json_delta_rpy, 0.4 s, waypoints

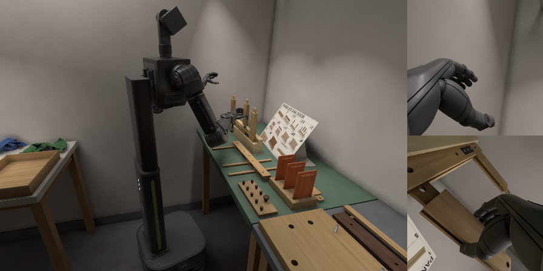R 570 -35 206, 97 -23 5, 24 97 -5, 36, tips 12 14 104, 18 63 105, 3 62 105, -10 64 102, -22 60 92. L 499 221 415, 95 -29 -12, -29 -66 -69, 62, tips 13 -2 104, 18 -77 105, 3 -77 106, -11 -78 102, -23 -78 91. Base. Camera -327 -1109 640, 44 81 -39, 88 -48 0

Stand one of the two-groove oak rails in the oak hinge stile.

{"right": {"position": {"x": -0.3, "y": 0.5, "z": -11.4}, "grip": 0.26, "thumb": {"thumb_x": 1.0, "thumb_y": 35.0, "thumb_z": -12.0}, "index": {"index_x": -0.9, "index_y": -19.1, "index_z": -4.9}, "middle": {"middle_x": 0.6, "middle_y": -10.2, "middle_z": -3.3}, "ring": {"ring_x": 0.4, "ring_y": -6.1, "ring_z": -1.1}, "little": {"little_x": -1.0, "little_y": 0.0, "little_z": 0.0}}, "left": {"position": {"x": 0.0, "y": 0.1, "z": 0.0}, "rotation": {"roll": 0.1, "pitch": 0.1, "yaw": 0.0}, "thumb": {"thumb_x": 0.0, "thumb_y": -0.3, "thumb_z": 0.0}, "index": {"index_x": 0.2, "index_y": -0.7, "index_z": 0.1}, "middle": {"middle_x": 0.1, "middle_y": -0.3, "middle_z": 0.0}, "ring": {"ring_x": 0.0, "ring_y": -0.3, "ring_z": -0.1}, "little": {"little_x": -0.2, "little_y": -1.1, "little_z": 0.0}}, "base": {"forward": 0.2, "left": -0.2, "turn_left": 0.0}}
